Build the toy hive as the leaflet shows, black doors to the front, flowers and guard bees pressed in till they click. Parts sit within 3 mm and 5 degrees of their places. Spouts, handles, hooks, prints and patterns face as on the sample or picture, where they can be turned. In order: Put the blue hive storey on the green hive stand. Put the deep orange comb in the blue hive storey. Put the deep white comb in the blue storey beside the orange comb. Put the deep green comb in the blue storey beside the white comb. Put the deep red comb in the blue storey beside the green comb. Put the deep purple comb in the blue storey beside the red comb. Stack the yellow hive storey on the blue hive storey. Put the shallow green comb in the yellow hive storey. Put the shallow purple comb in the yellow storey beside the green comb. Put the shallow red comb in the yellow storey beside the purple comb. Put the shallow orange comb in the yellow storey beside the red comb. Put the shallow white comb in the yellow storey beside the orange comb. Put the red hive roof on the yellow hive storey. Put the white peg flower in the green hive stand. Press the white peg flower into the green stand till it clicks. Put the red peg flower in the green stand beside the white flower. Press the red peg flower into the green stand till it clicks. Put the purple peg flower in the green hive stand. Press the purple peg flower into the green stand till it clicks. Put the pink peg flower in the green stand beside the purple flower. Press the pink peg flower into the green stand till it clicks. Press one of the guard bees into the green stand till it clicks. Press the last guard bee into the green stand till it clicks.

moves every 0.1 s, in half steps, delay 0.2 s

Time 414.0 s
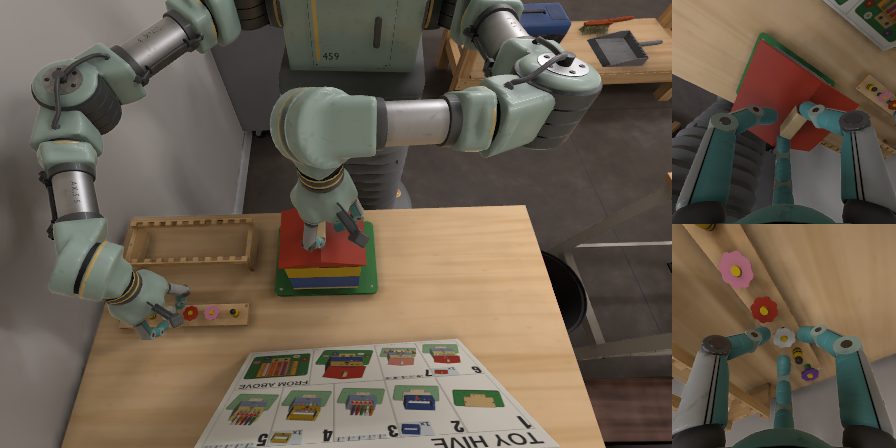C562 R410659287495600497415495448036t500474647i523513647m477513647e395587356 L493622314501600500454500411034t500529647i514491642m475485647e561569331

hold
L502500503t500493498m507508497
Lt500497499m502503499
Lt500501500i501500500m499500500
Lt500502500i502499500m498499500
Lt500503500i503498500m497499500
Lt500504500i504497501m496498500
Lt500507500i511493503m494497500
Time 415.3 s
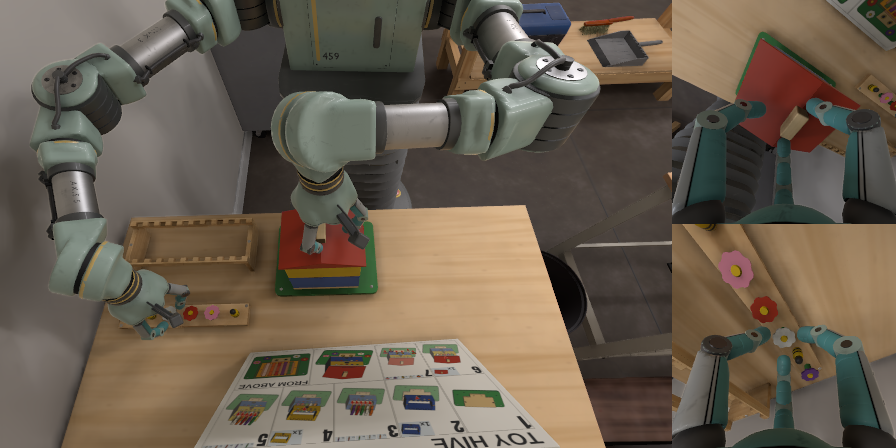C562 R410659287495600497415495448036t500474647i523513647m477513647e395587356 L493623314501600500454500411055t500537647i527484645m467481647e561570331

R502504503 L508470502i502500500
R499512503 L526458505i501500500
R499516503 L554452508
R499516503 L586468511
R501512502t500505500i496497500m504498500 L613488514e604504510
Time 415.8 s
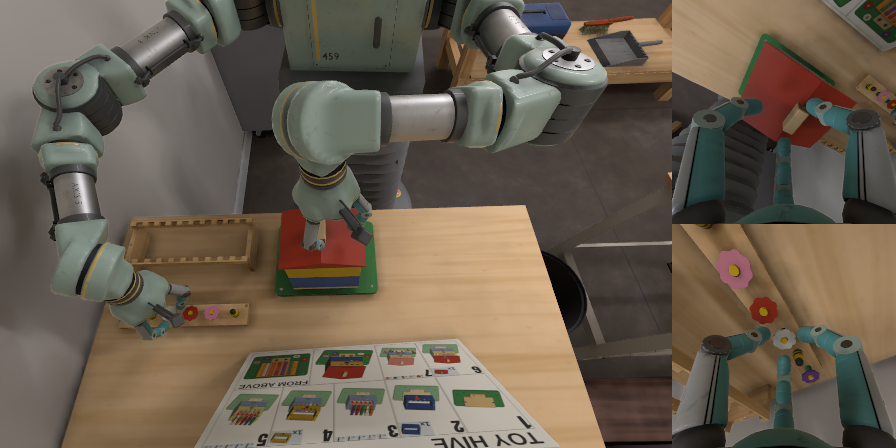C562 R410661287495600497415495448036t500474647i523513647m477513647e395587356 L495619314501600500454500411057t500537647i531482646m468482647e562568331

Ri495497500m505498500 L629508516e618520513
Rt500505500i495497500m505498500 L635516515
R502500503t500505500i494497500m505497500 L635520515
Rt500505500i495497500m505497500 L635520515
Rt500502499i497499499m502498499 L634520517
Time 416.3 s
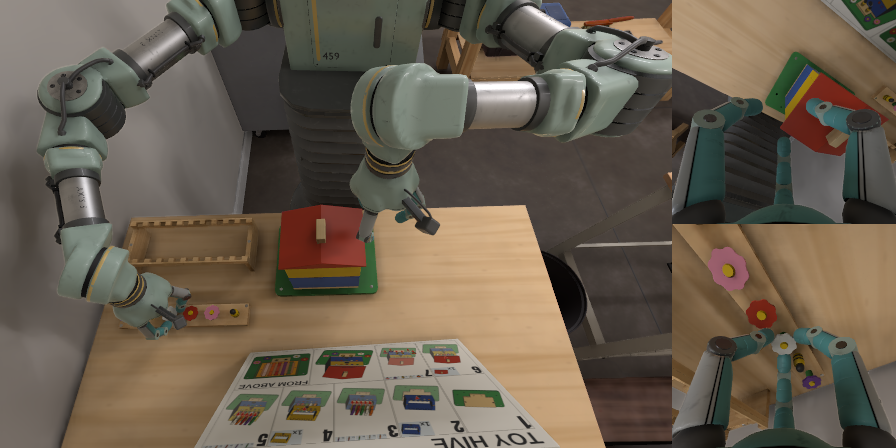C562 R410663287495600497415495448027t500479647i519510647m481511647e396589356 L517618316500600500454500411057t500537647i531482646m468482647e582568334

Rt500503498i495497497m505497497 L634520517
L634522517
L633520516
L628520514
L620516514
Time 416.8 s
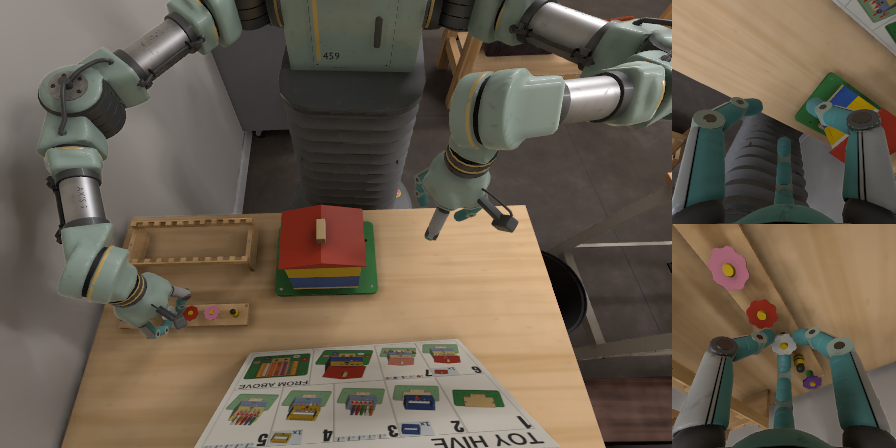C562 R410663287495600497415495448024t500480647i517510647m482510646e395589356 L543622319500600500454500411057t500537647i531482646m468482647e606571343

L596514512
L569508510
L539504507
hold
hold
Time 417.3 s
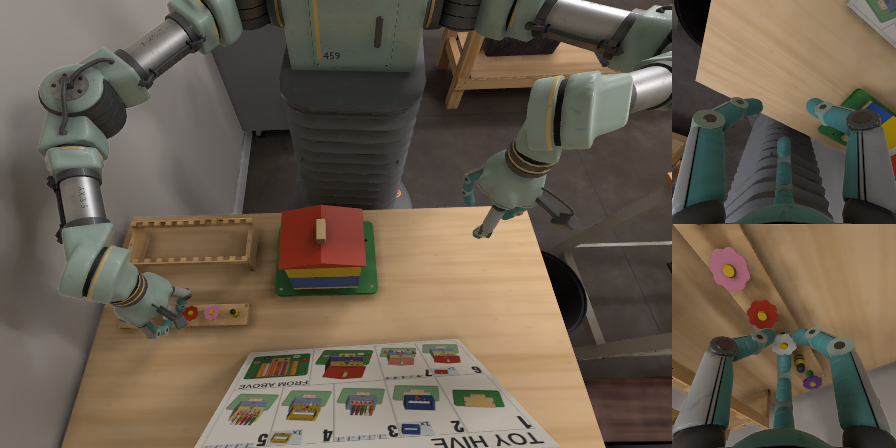C562 R410663287495600497415494448024t500480647i517510647m482510646e395589356 L563625321500600500454500411057t500537647i531482646m468482647e623574356

hold
hold
hold
hold
L498498501
hold
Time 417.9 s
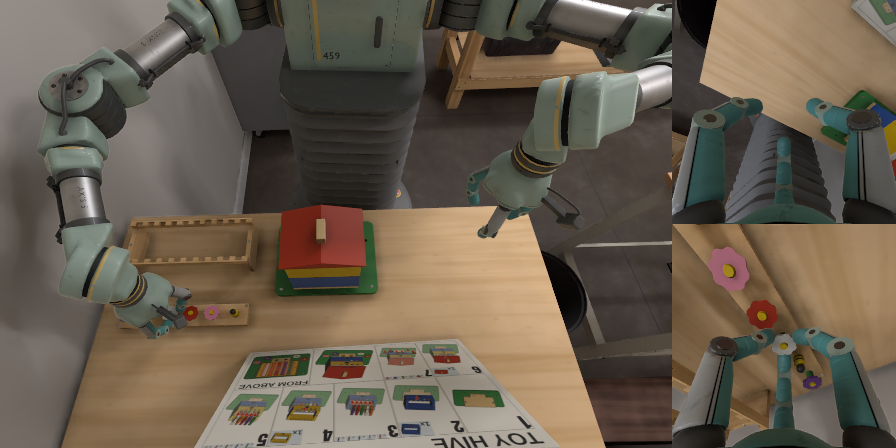C562 R410663287495600497415494448024t500480647i517510647m482510646e396589356 L565626322501600500454500411057t500537647i531482646m468482647e625574358

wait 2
R499482503
R504466507
R519442524498496501500
R538428547499494503500
R560428573499490505500
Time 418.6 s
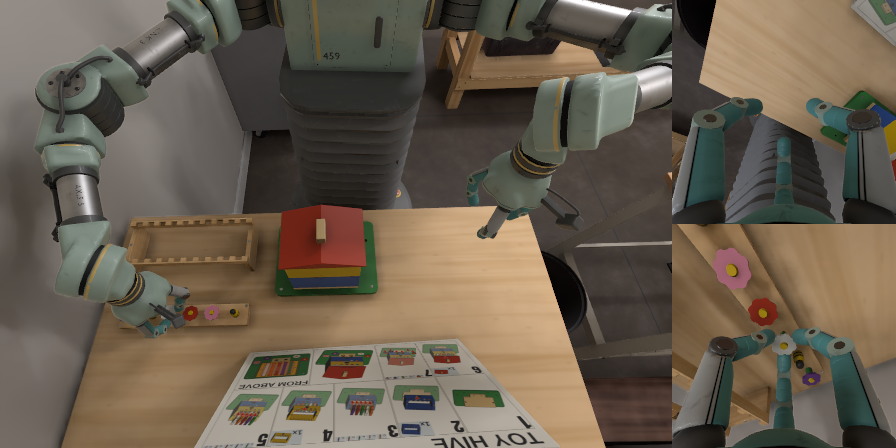C562 R410661287495600497415495448024t500480647i517510647m482510646e395588356 L565626321501600500454500411057t500537647i531482646m468482647e625574357

R575436595499488505500
R586446605498488508500
R589450610497486507500
R590452611498486508500
R591456613497486507500m503498499
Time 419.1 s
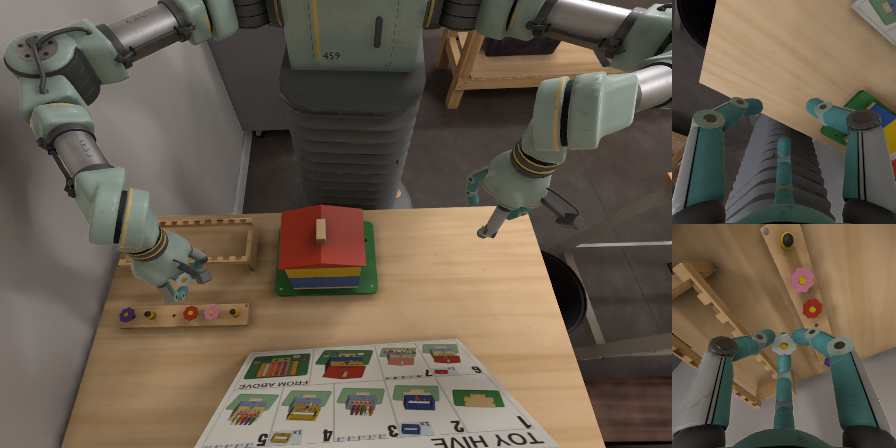C562 R422648302492600495419490442024t500480646i517509647m482510646e389579362 L565626322501600500454500411057t500537647i531482646m468482647e625574357

R592464615499486505500
R592474615499486505500
R593486617500486504500
R593496617500486504500
R595504616499486503500
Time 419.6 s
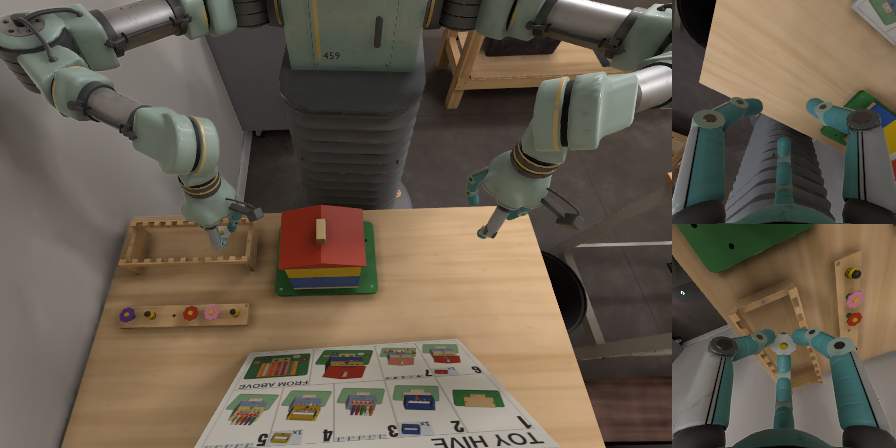C562 R440641324488599492425485435024t500480646i517510647m482510647e387573365 L565626322501600500454500411057t500537647i531482646m468482647e625574357

R598508609499486503500
R608514591499486503500
R620522568499486503500
R630530538499486503500e634532413
R635536512498486501500
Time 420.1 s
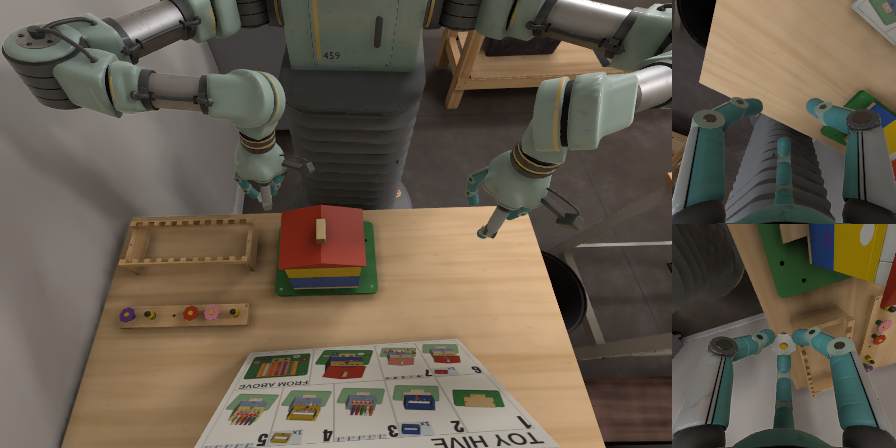C562 R460643345486598489433482428024t500480646i517510647m482510647e398572356 L565626322501600500454500411057t500537647i531482646m468482647e625574357

R639540494498486501500
R641540486498486501500
R639540482498486501500
R633540481498486501500
R611542475498488501500
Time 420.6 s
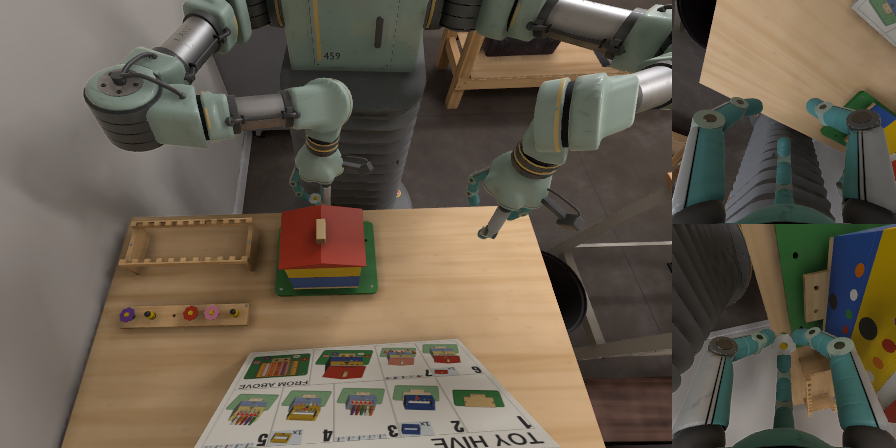C562 R487650346485598487440480422024t500480646i517510647m482510647e426578341 L565626321501600500454500411057t500537647i531482646m468482647e625574357

R581540472497490499500
R544536472
R512528474499496498500
R497518483e493524500
Re496514500
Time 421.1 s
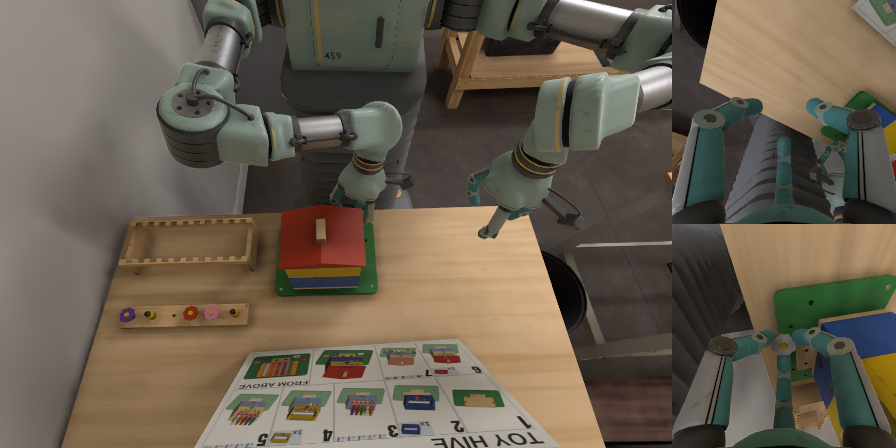C562 R506658341485598485446479419024t500480646i517510647m482510647e448583337 L565626321500600500454500411057t500537647i531482646m468482647e625574357

hold
hold
R498498501i497497498m504499498
hold
hold
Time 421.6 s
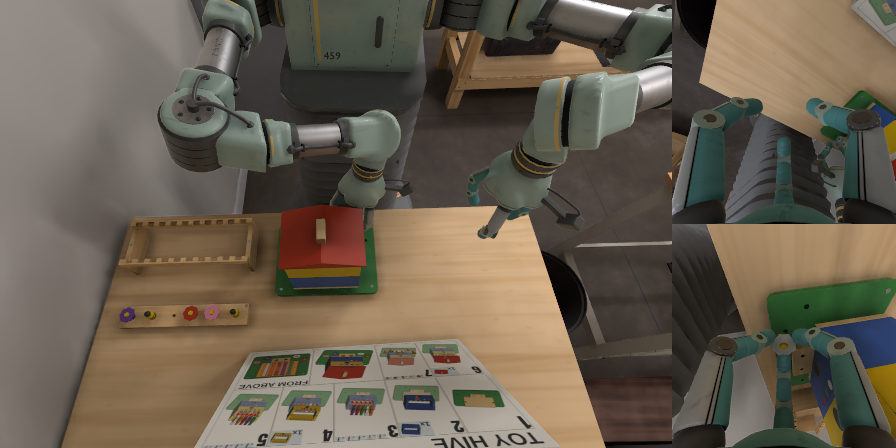C562 R505660339485598485446479418024t500480646i517510647m482510647e447585337 L565626321500600500454500411057t500537647i531482646m468482647e625574357

R497500499
R497502499
R496504498
R495504499
R495504499
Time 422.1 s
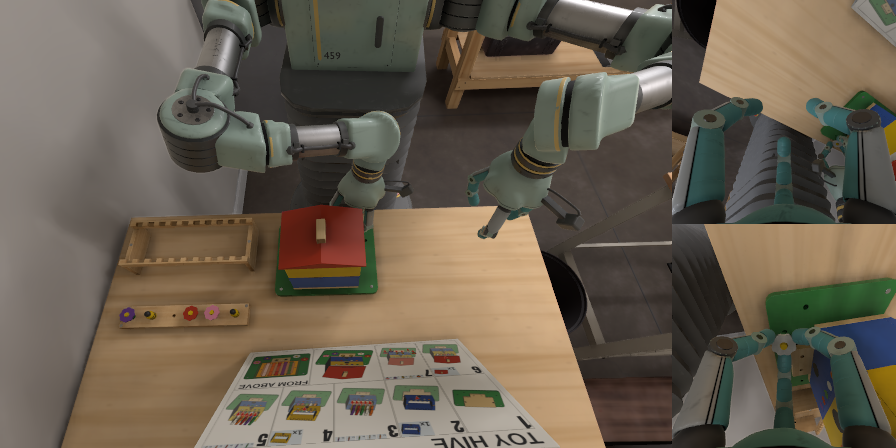C562 R505661338485598485446479418024t500480646i517509646m483511646e447586337 L565626321500600500454500411057t500537647i531482646m468482647e625574357

hold
R498504501
R498504501i496498499m503497499
hold
R497502502
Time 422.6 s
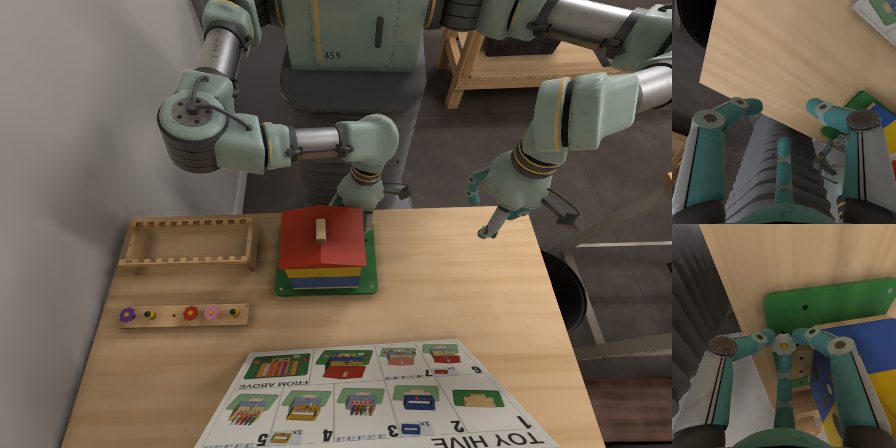C562 R505662338485598485446479418024t500480646i517509646m483511646e446586337 L565626321500600500454500411057t500537647i531482646m468482647e625574357

hold
hold
R499498503
R499498503
hold
hold
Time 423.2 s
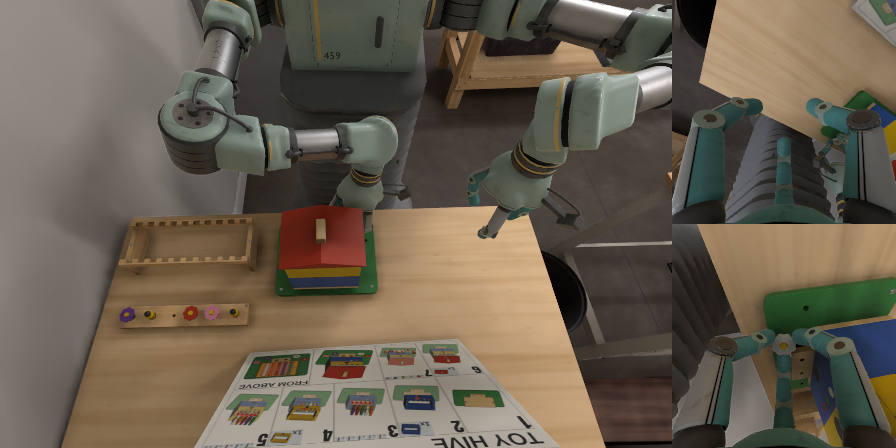C562 R504663338485598485446479418024t500480646i517509647m482510646e446587337 L565626321500600500454500411057t500537647i531482646m468482647e625574357

hold
hold
R497498502
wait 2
R496500500t500510495i488493494m512494494
Rt500512495i487492493m514493493
R497500502t500504499i496497498m504498498
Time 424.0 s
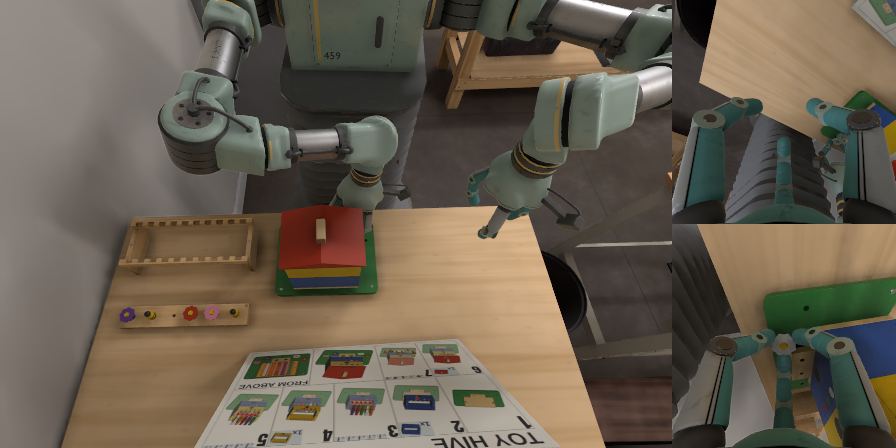C562 R504663338485598485446479418024t500480646i517509647m482510646e446587337 L565626321500600500454500411057t500537647i531482646m468482647e625574357

R497500502t500498501i501501501m498500501
Rt500497500i503502500m497501500
Rt500496500i503502500m496502500
Rt500496500i503501500
Ri502501500
